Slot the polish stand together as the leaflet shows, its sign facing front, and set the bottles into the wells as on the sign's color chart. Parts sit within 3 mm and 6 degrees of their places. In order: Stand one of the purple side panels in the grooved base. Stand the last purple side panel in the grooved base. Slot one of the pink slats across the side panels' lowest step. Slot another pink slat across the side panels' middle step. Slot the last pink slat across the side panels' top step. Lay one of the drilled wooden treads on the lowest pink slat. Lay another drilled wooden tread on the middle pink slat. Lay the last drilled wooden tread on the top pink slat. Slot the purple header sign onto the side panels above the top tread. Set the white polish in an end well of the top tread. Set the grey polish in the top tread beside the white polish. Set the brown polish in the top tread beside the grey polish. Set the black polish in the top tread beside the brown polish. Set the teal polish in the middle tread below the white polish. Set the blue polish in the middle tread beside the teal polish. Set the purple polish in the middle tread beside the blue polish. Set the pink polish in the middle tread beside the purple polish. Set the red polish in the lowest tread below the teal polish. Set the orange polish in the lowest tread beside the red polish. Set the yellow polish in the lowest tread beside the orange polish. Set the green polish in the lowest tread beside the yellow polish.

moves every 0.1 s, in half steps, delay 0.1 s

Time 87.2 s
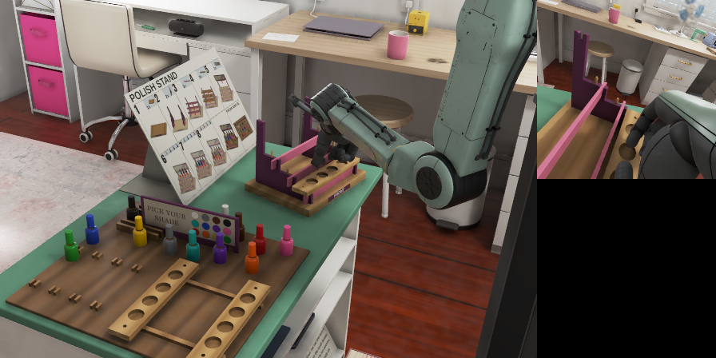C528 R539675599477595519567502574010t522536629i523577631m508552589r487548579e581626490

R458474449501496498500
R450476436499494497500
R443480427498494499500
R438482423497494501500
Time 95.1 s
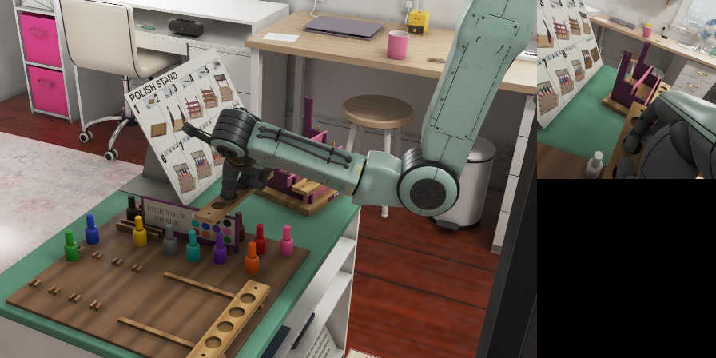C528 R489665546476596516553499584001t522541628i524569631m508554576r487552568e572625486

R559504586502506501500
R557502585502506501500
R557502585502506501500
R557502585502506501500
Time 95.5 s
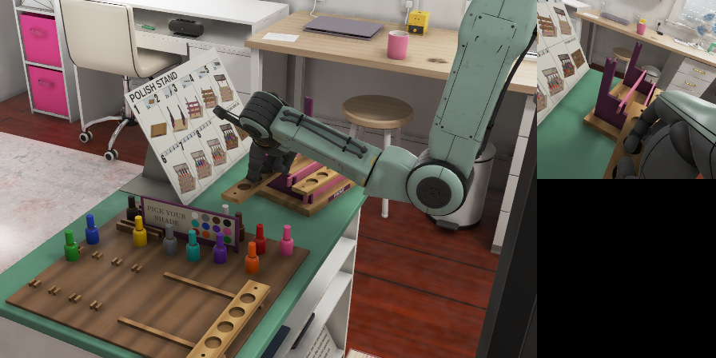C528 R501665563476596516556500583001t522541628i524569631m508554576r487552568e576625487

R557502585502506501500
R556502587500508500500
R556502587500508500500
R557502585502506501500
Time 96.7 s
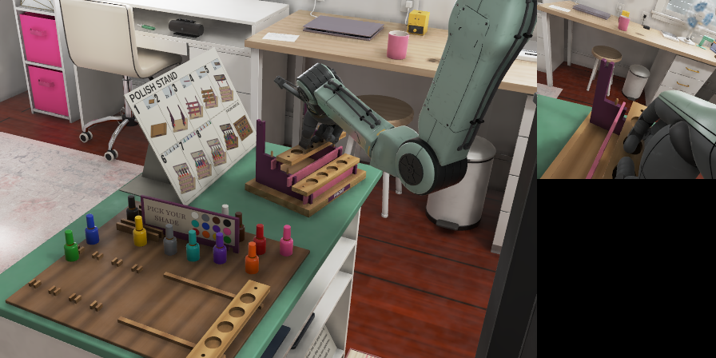C528 R532668608477596518565502576001t522541628i524569631m508554576r487552568e575624500

hold
R500502500
hold
R500502500
R498502499
R498508499
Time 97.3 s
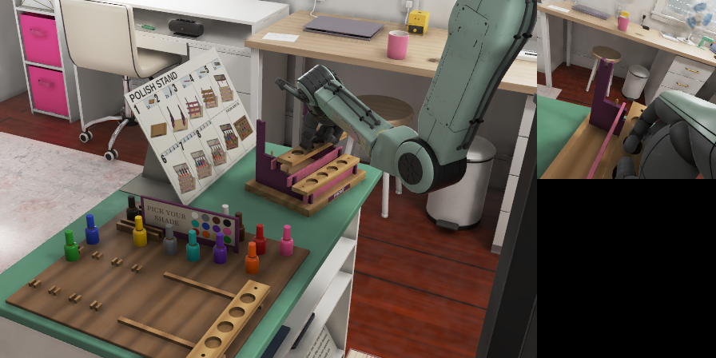C528 R532669608477596518565501576001t522541628i524569631m508554576r487552568e575624500

R496516501503500499500
R496520501503498499500
R497518501
R500514500
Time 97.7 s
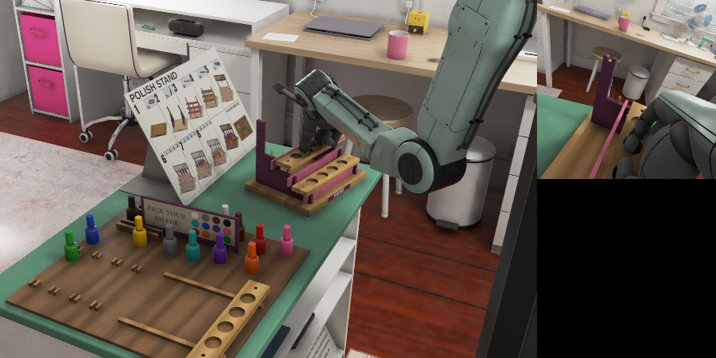C528 R531671609477596519564500577001t522541628i524569631m508554576r487552568e574624500

R500512500
R500512500
R500514500
R500516500
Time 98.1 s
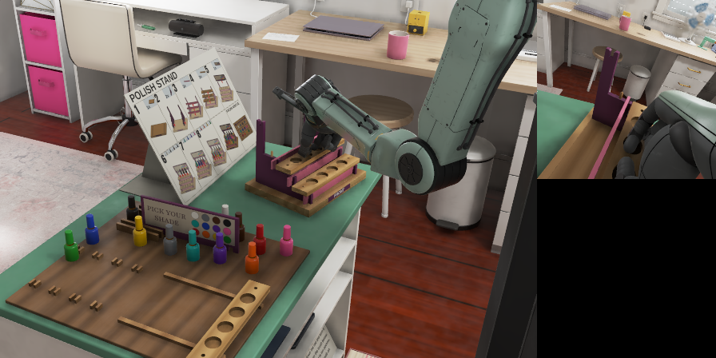C528 R531674609477595519564500577001t522541628i524569631m508554576r487552568e575624500

R500516500
R500512500
hold
hold
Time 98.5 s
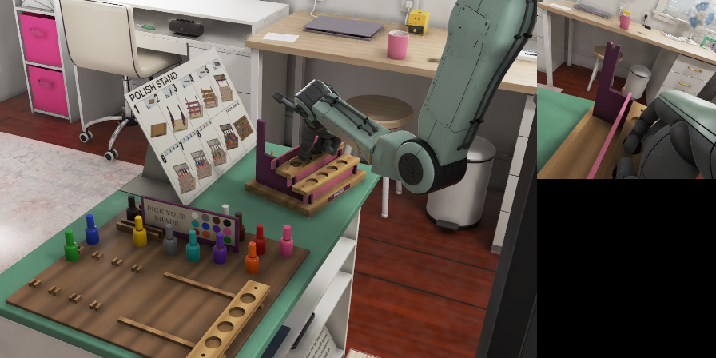C528 R531676609477595519564500577001t522541628i524568631m508554576r487552568e575624500

Rt501504498i501496498
Rt499500500i500499500
Rt500499500i500501500
Rt500499500
Rt500498500i500502500
Rt500498500i500503500
Rt500496500i499506500
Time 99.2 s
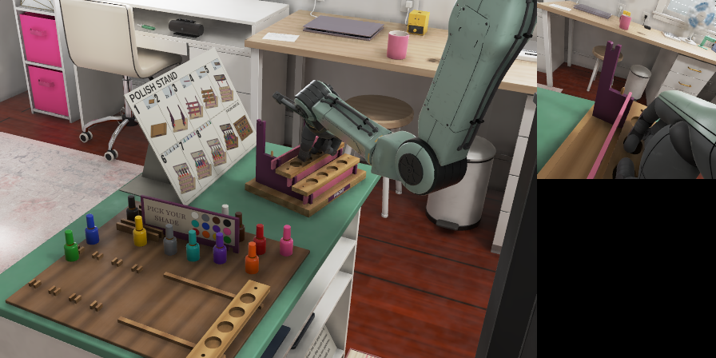C528 R531676609477595519564500577004t522539628i524570630m508554576r487552568e575624499

Rt500497500i499506500
Rt500498500i499506501
Ri499505501
R502498501t500498501i499507501m500499505r500498505
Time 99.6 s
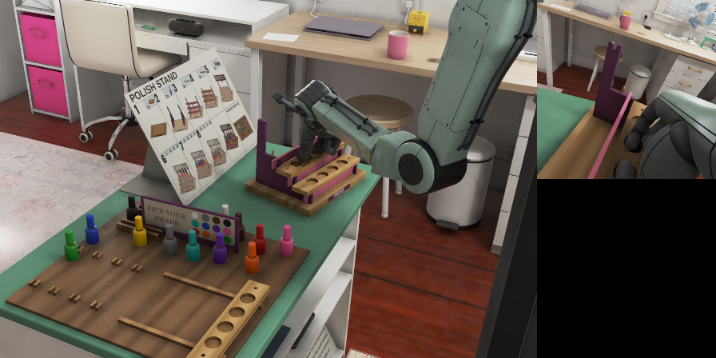C528 R531676609477595519564500577008t522537628i524574630m508554576r487552568e575624500

R502484501m500500507r500499506
R500472500t500500501i499502500m500500507r500499506
R499466497t500501500i500498500m500500507r500499506
R497472490i500497500m500499506r500498505
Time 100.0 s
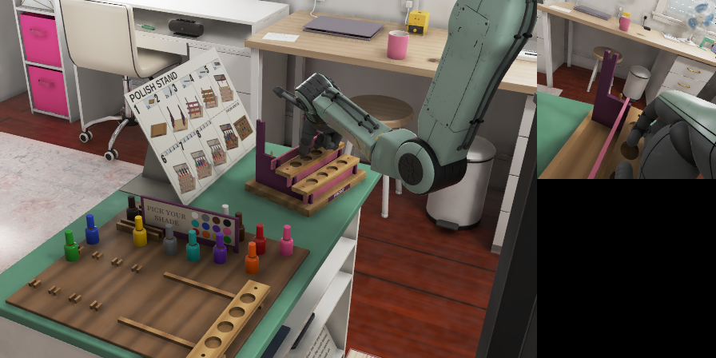C528 R531672609477595519564500577012t522535629i523580631m508553583r487550574e575624499

R493482478m500499505r500499504
R487490464500498500500m500500503
R482494447501496503500i500499500r500500501
R477498431501496503500
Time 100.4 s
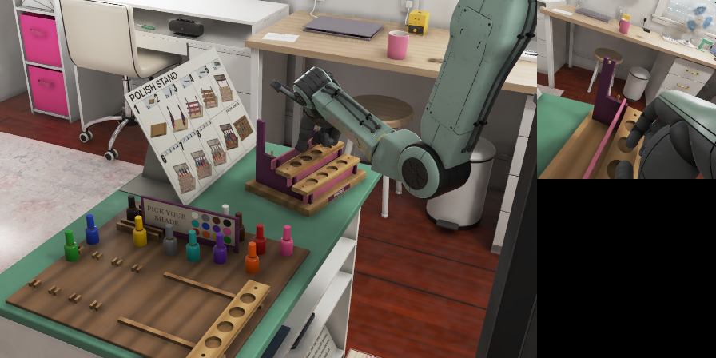C528 R529667602477595519563500577009t522536629i523577631m508552589r487549579e576624497

R474500417499494502500
R471502407499494502500
R470502405499494502500
R470502405499494502500
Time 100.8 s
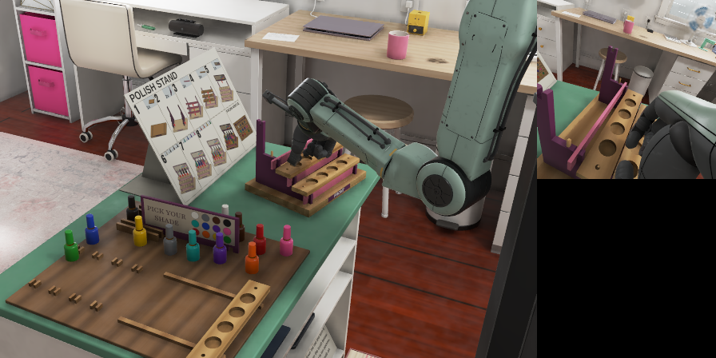C528 R523667583475595519560500580009t522536629i523577631m508552589r487549579e582626486

R470504403499494502500
R469504400499492502500
R468504402497492501500
R468504402497494503500
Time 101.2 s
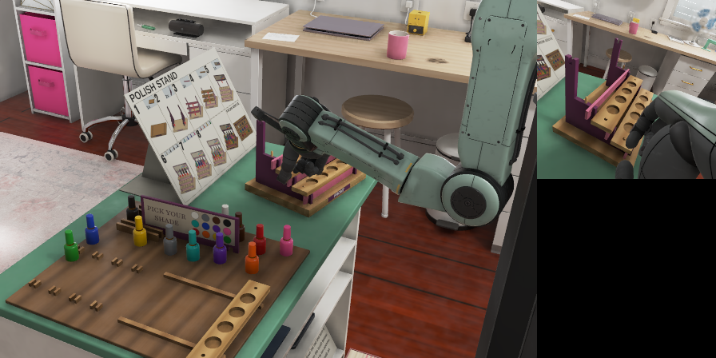C528 R516667561473594519556500583009t522536629i523577631m508552589r487549579e590626479

R466506402499494504500
R466508402497492501500
R466508402497492503500
R466510402497492503500
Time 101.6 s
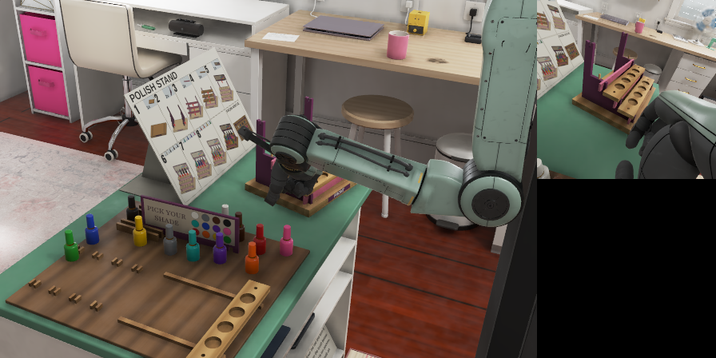C528 R509667539471594518553500585009t522536629i523577631m508552589r487549579e595626479

R466514403497492503500
R466516403497492503500
R466518403497492501500
R466520403497492501500
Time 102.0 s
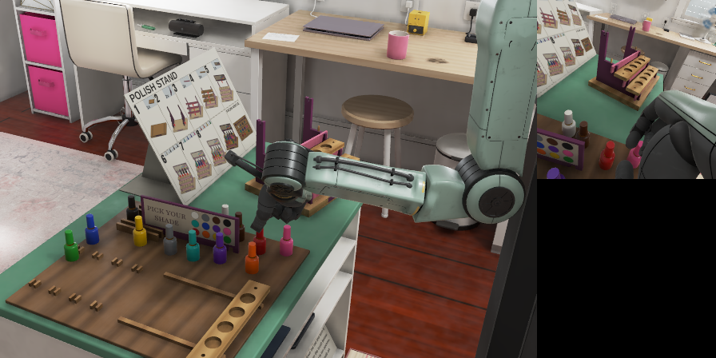C528 R501669517468593517548501588009t522536629i523577631m508552589r487549579e595626482

R466522403496494501500
R468526402496494499500
R468526402
R469528407498496499500
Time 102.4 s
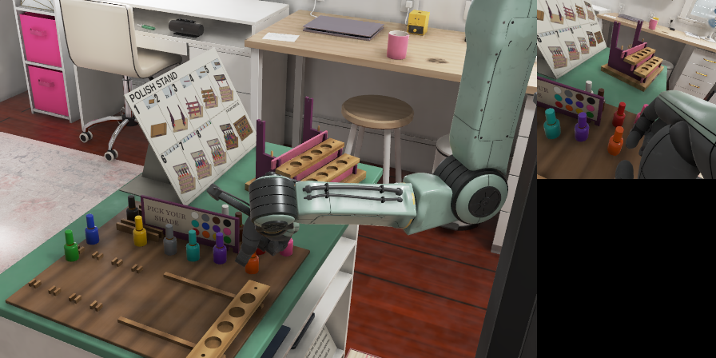C528 R494674496467593515545501590009t522536629i523577631m508552589r487549579e587626482

R470530411499496497500
R473530421
R478528435499500497500
R485526452
